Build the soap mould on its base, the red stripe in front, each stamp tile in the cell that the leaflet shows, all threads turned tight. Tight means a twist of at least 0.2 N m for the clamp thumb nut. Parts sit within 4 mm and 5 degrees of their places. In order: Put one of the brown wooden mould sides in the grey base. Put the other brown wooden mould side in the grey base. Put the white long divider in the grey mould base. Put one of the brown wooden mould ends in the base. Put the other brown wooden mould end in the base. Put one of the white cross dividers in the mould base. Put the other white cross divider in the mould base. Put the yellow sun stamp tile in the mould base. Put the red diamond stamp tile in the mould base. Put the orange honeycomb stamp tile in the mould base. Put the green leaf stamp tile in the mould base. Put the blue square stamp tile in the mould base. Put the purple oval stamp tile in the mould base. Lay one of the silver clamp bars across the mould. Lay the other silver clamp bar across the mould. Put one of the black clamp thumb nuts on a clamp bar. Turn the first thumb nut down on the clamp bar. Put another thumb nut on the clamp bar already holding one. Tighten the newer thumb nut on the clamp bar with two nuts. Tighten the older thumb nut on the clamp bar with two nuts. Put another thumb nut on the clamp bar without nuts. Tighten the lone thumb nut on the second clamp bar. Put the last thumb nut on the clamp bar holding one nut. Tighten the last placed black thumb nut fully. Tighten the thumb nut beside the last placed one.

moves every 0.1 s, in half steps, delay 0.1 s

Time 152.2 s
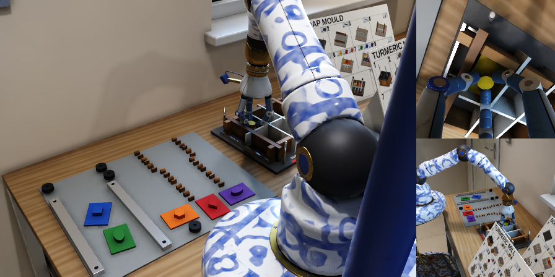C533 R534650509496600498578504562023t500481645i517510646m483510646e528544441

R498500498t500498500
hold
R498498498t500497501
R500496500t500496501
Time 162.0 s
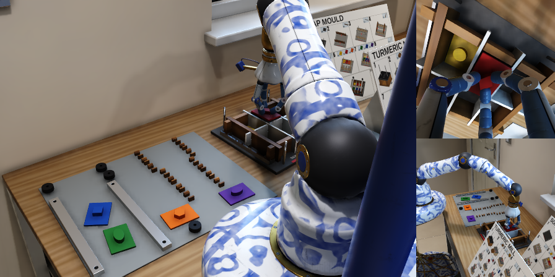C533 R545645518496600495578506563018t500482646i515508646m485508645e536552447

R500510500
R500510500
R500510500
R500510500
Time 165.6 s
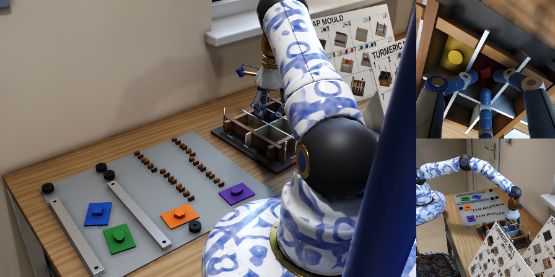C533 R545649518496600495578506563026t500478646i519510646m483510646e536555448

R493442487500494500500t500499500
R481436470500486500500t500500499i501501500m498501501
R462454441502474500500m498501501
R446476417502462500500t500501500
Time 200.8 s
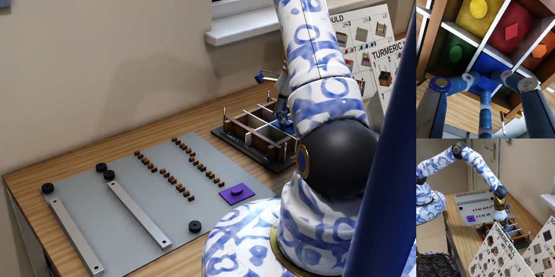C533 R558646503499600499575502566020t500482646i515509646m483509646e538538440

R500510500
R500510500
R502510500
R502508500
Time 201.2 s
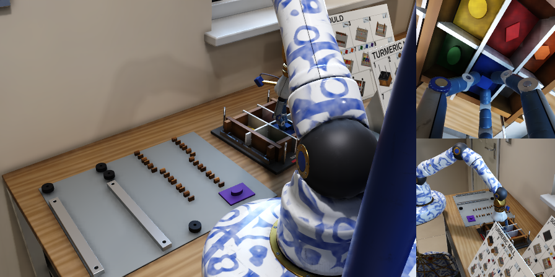C533 R558649503499600499575501566020t500482646i515509646m483509646e538539440

R500508500
hold
hold
hold
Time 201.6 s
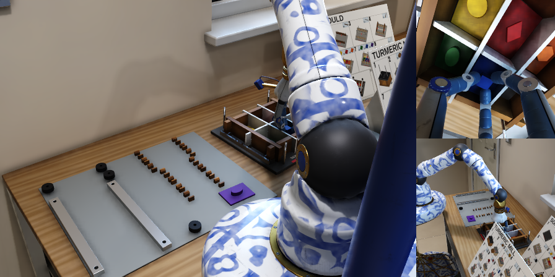C533 R558650503499600499575502566020t500482646i515509646m483509646e538540441

Rt500503499i494498498m507498498
Rt500499500i499500500m501500500
Ri501500500m499500500
Rt500498500i501501500m499501500
Rt500498500i502501499m498501499
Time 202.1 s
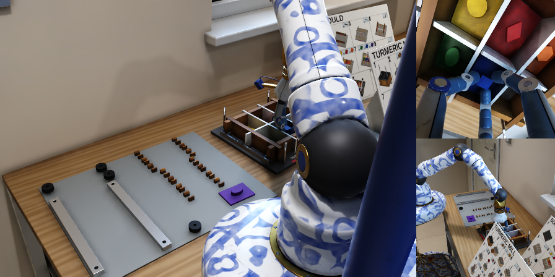C533 R558650503499600499575501566022t500481646i516510647m482510647e538540441

Rt500498500
Rt500498500
Rt500497500
hold
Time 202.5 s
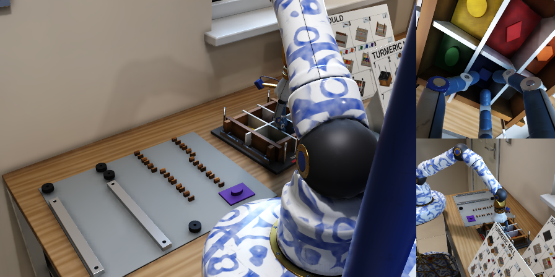C533 R558650503499600499575501566026t500480645i518511646m480511646e538540441

R500498500t500497501
R500496500t500497501
Rm501500500
R500496498t500497501
R500496498
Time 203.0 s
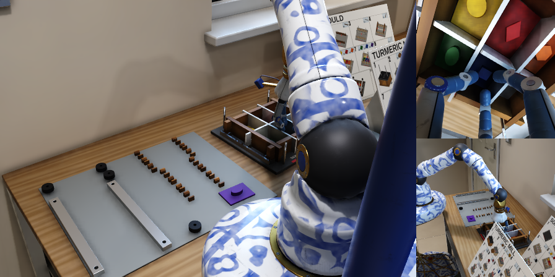C533 R558650503499600499575501566027t500479645i518511646m480511646e538540441

R500496500
R500496500
R500488500t500499501
R500476500
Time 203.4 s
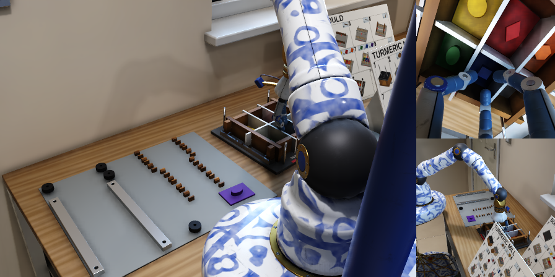C533 R558649503499600499575501566028t500477646i518511646m481511646e538539441

R495458494500496500500t500501500i501501500e490478485
R488442485500490500500
R476442464500476500500
R460462438500456500500
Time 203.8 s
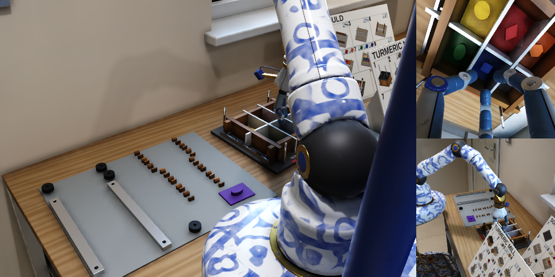C533 R558643502499600499574501568028t500477647i519511646m481511646e537534437

R446484417500442500500
R439494410500438500500
R439500408498436500500
R439504408498436500500
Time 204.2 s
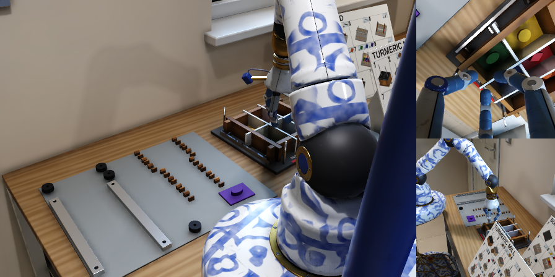C533 R547636486500600500543500590028t500478646i519512646m481511646e534521425

R439510410498436500500
R441518409498436500500
R441526411498438500500t500499500
R443532413498440500500
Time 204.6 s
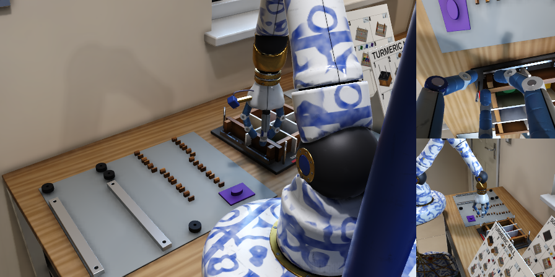C533 R534638467500600500497500600028t500478646i519512646m481511646e533513415

R448536419498444500500
R453538428498450500500
R462534443498460502500
R474526458500472502500
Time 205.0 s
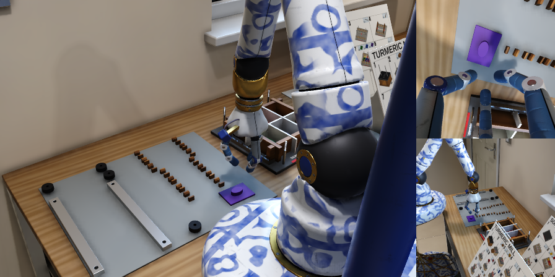C533 R523645450501600499458501591029t500477646i519512646m481511646e530512411

R485514475500484500500
R493506489
hold
hold
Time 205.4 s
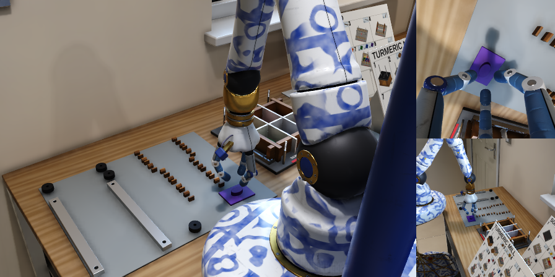C533 R519649444500600500445501584029t500477646i519512646m481511646e528513412

hold
R500510500
R502522502500498502500
R504526502
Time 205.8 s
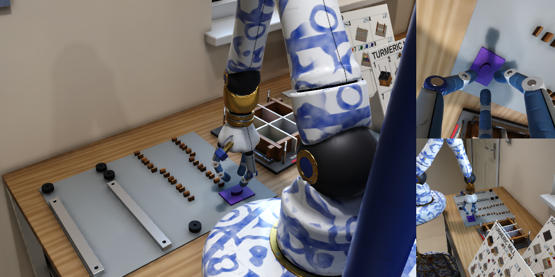C533 R519650444500600499445501584029t500477646i519512646m481511646e528513413

R504526500
R500526498
R500526500
R500516500
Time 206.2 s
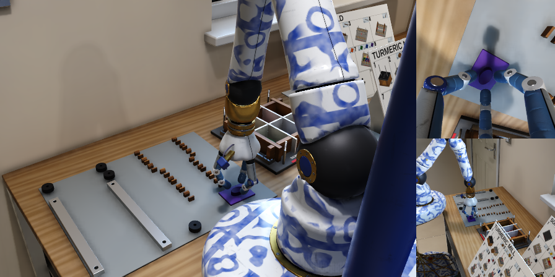C533 R520655444500600499445500583029t500477646i519512646m481511646e527517418

R500508500
hold
hold
Rt500502500i499499500m501499500
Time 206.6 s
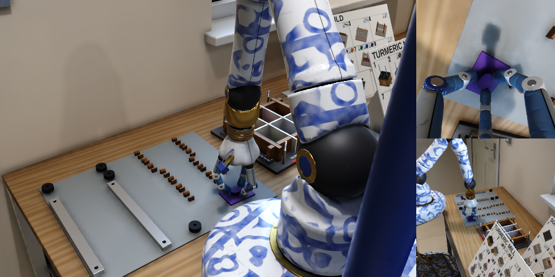C533 R520658445500600500445500583029t500477646i519512646m481511646e527518420

Rt500508500i494496500m503498500
Rt500505500i493495500
Rt500505500i497498500m503498500
Rt500501500i499499500m500500501
Rt500505498i496497497m504498498
Rt500508496i491494495m508496496
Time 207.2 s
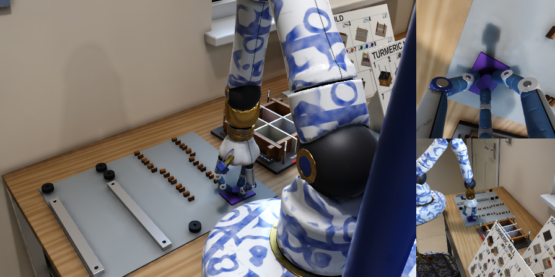C533 R520658445500600500445500583022t500481647i516510647m483510647e527518420

Rt500510495i489493494m511494494
Rt500508497i491494496m508495496
Rt500506498i493495497m506496498
hold
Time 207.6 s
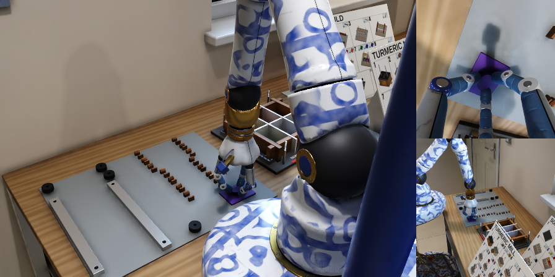C533 R520658445500600500445500583019t500483646i515510646m484510646e527518420

Rm506496497
hold
R500498500
R500484500
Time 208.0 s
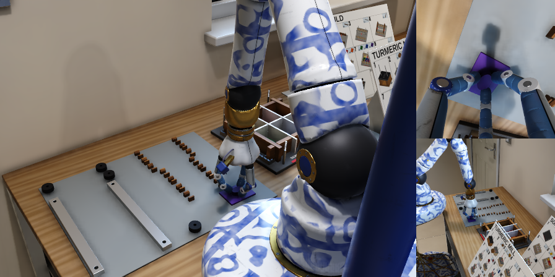C533 R520658445500600500445500583020t500482647i515510646m484510646e527518420

R500466500
R502442500
R502426504500502500500
R510418515500508500500
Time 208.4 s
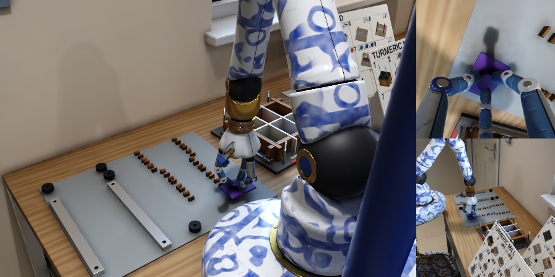C533 R520651444499600500445500583020t500482647i515510646m484510646e528514414

R521422528498516498500t500507496i492493495m507494496
R533444545498528498500t500508496i491493495m508494496
R542468558500536500500t500509496i490493495m508493496
R547488564500538500500
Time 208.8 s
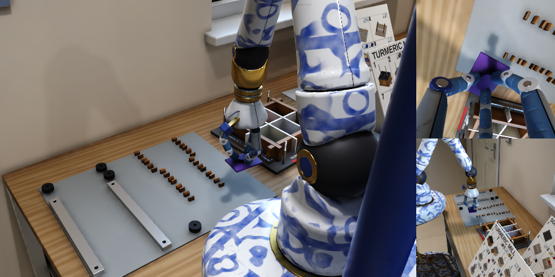C533 R524636450500600499455500589019t500482646i515509646m484509646e533507404

R547496564500538500500t500506497i494495497m505496497
R547500564500540498500
R547500564500540498500
R547500564502538500500t500507497m506496497
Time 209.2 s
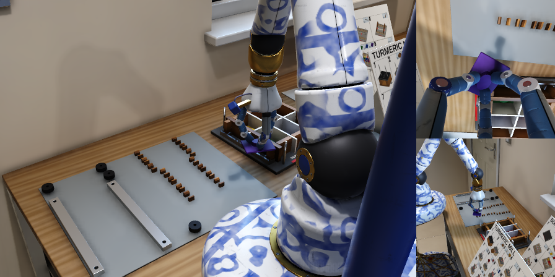C533 R533635463499600499482501598019t500482646i515509646m484509646e535510411

R547500564502538500500
R547500564502540500500
R547502564502540500500
R547500564502538500500t500508497i494494496m507496497
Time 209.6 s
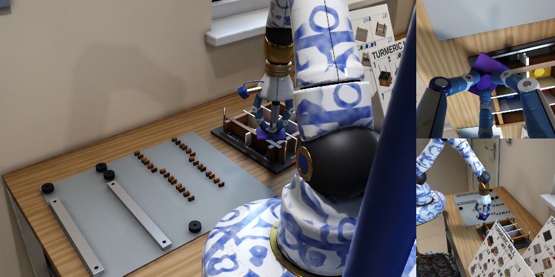C533 R543635477499600499510501599019t500482646i515509646m484509646e536516419

R546500562502538498500t500509497i492493496m508495497
R546500562502538498500t500508497i493494496m506495497
R545500564502538500500i492493496m507494497
R547500564502538500500t500509496i491493495m508494496
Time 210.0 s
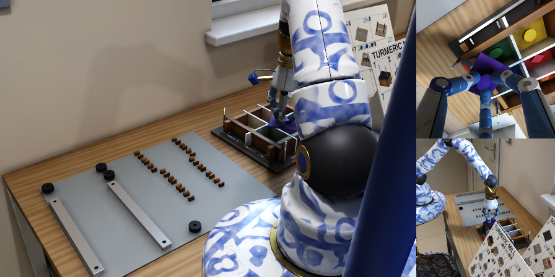C533 R553635490500600500538500593019t500482647i515509646m484509646e537523427

R546500562500540500500
R546500562500540500500
R544502562502538500500
R539516552502532500500
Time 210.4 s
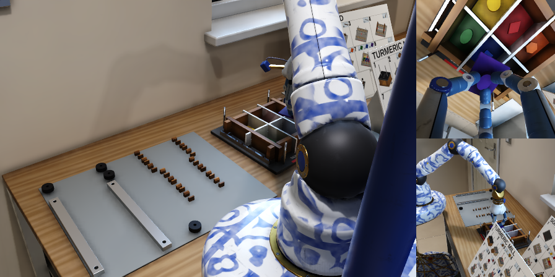C533 R563635503499600499563501578019t500482647i515509646m484509646e541532436

R530528541502526500500
R518536524502514500500
R507534511502506500500
R502522502t500508496i493493496m507495496
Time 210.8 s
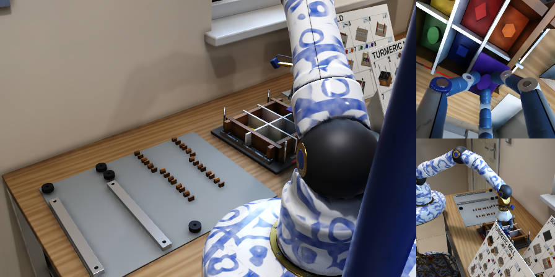C533 R569640512499600499576501565019t500482647i515509646m484509646e544543443

R500508500502500500500t500507497i495494497m505496497
hold
hold
R500500500
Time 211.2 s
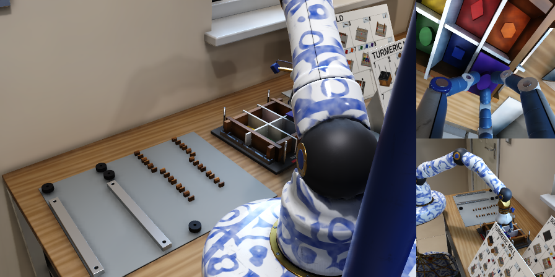C533 R570642512499600500577500564019t500482647i515508646m484509646e544544444

hold
R502502500498500502500
R502502500498502504500
R502502502498502504500
hold
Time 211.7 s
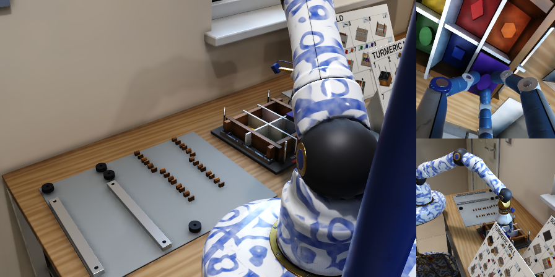C533 R570643513498600500577502564019t500482647i515508646m484509646e545545444

R500502500498500504500
R500504500
R502506500
R500508500500502502500
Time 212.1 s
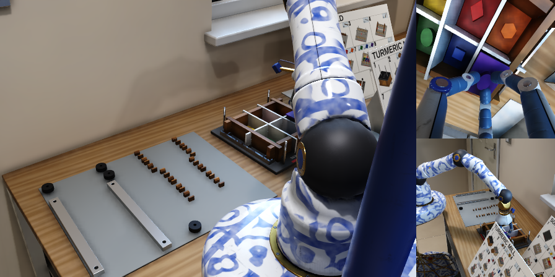C533 R570643513496600499577504564019t500482647i515508646m484509646e547546445

R500510500
R500510500500500500500
R500510500
R500510500
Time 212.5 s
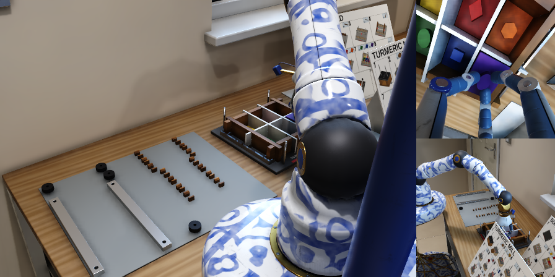C533 R570645513495600499577505563019t500482647i515508646m484509646e547547445

R500510500
R500510500
R500510500
R500510500
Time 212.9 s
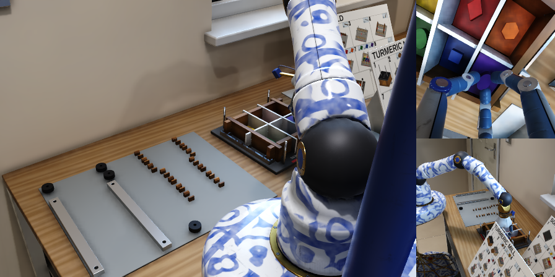C533 R570648513495600499577505563019t500482647i515508646m484509646e547548446

R500510500
R500510500i495495498m504495498
R500508500
R500504500
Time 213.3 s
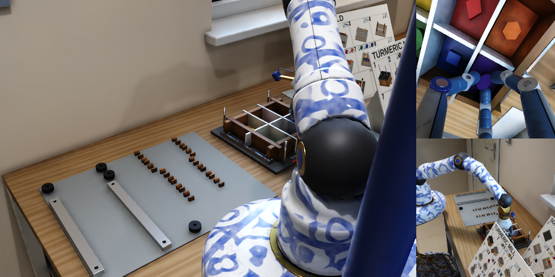C533 R570650513495600499577505563020t500482647i515509646m484509646e547549446

hold
hold
Rt500504499i497497499m502498499
Rt500501500i500501500m500501500
Rt500499500i501501500m499501500
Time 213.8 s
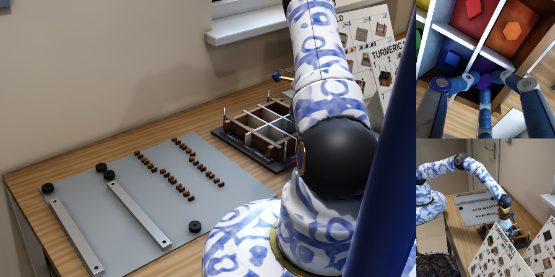C533 R570650513495600499577505563020t500481647i515509647m483508646e547550446

Rt500499499i502501500m498501500
Rt500498500i502501500m498501500
Rt500497500i502501500m497501500
Ri503502500m497502500
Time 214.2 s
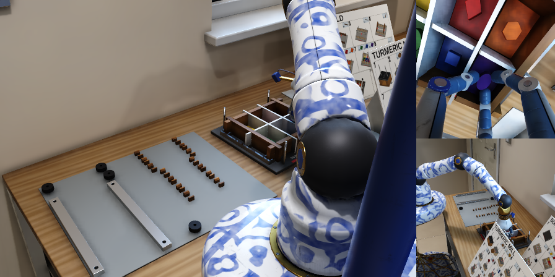C533 R570650513495600499577505563022t500480647i516509647m483509646e547550446

Rt500497500
Rm496502501
R500500500t500497500m496502501
R500498500t500496501i502502501
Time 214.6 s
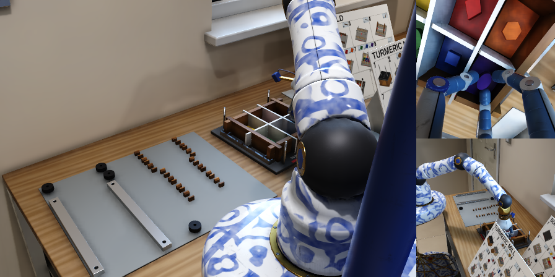C533 R570650513495600499577504563024t500480646i518509646m482509645e547550446

R500496500m496503501
Ri502502500
R500496498t500497501i501502500m498502501
R500496498m499501501
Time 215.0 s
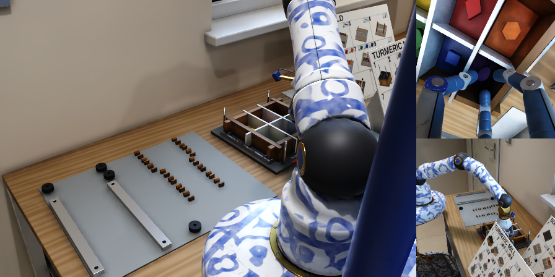C533 R570650513495600499577505563029t500478646i519510647m479511646e547549446

R500496500i499500500m501500500
R500488500t500498501m503498500
R500474500i499499500m504498499
R493456495t500493500i506503500m496502500
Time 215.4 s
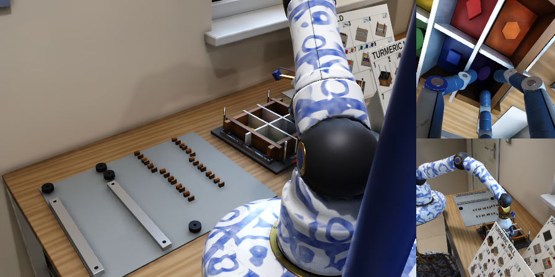C533 R570649513495600499577505563030t500476647i519511647m479511646e547549446

R483438488i507504500m494504500
R463440474
R437462452
R415484438498502498500
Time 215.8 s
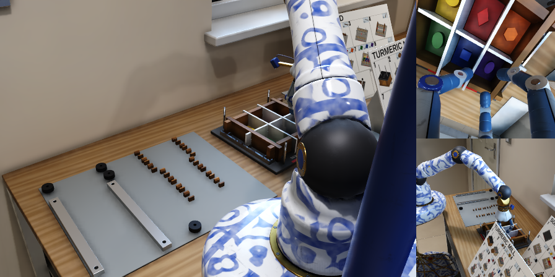C533 R568639511495600499577504563040t500470647i524514647m476513646e544540441

R407494431m499501500
R407498431
R409498431
R409500431500500500500
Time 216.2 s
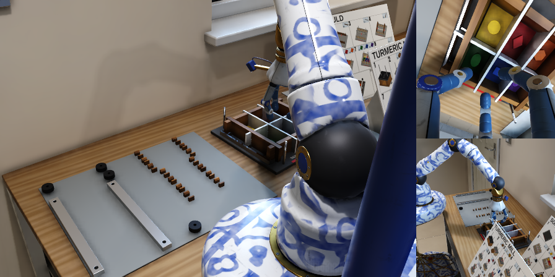C533 R548636496496600499578504562044t500469647i526515647m474515646e533528431

R407500431
R407500431498502498500
R409500431498502498500
R409500433
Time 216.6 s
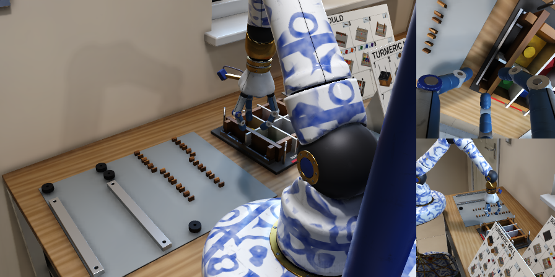C533 R528636482496600500578503562044t500469647i526515647m474515646e524520421

R407498431
R407498431
R407500431500502498500
R409500433
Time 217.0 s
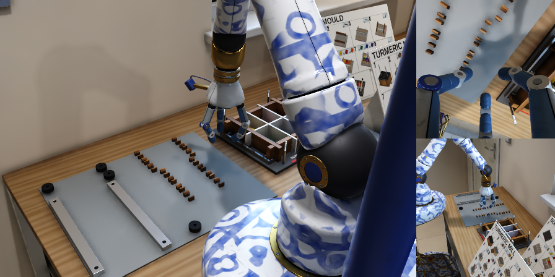C533 R509636467497600500579503562044t500469647i526515647m474515646e516516410

R409500433
R409498431
R407498431
R407500431
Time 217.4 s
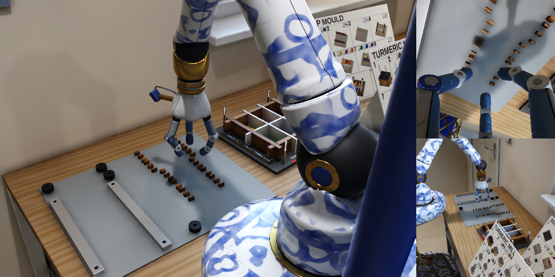C533 R490636453498600500579502561044t500469647i526515647m474515646e509514400

R409500433500502500500
R409502433
R409504431
R409510431500500498500
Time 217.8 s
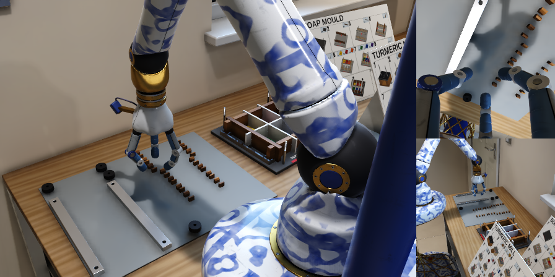C533 R470636439498600500580501560044t500469647i526515647m474515646e502515391

R409518433
R411528434
R413538436
R420542442500502502500
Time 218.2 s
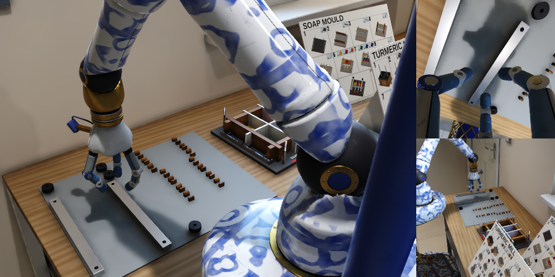C533 R451639424500600500580500560044t500469647i526515647m474515646e492520383

R429546449
R446540457
R461530470
R476518482500500500500
